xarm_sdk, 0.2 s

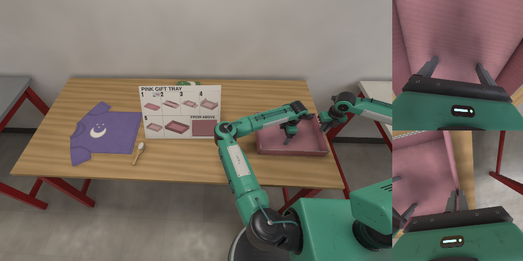R 597 -161 878, 0 0 -100, -1 -100 0, 8. L 600 20 815, 0 -1 -100, -100 0 0, 96. Base. Camera -63 437 1777, 58 6 -81, 5 -100 -4
right.set_servo_cartesian([597.2, -161.2, 877.7, 179.9, 0.0, -0.5])
right.set_gripper_position(58)
left.set_servo_cartesian([600.3, 19.5, 814.8, -180.0, -0.4, -90.1])
left.set_gripper_position(741)
base.move(0.0, 0.0, 0.0)

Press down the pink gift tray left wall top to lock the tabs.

right.set_servo_cartesian([598.3, -161.3, 875.8, 179.9, 0.0, -0.5])
right.set_gripper_position(35)
left.set_servo_cartesian([599.8, 19.9, 799.9, -180.2, -0.3, -90.1])
base.move(0.0, -0.1, 0.0)
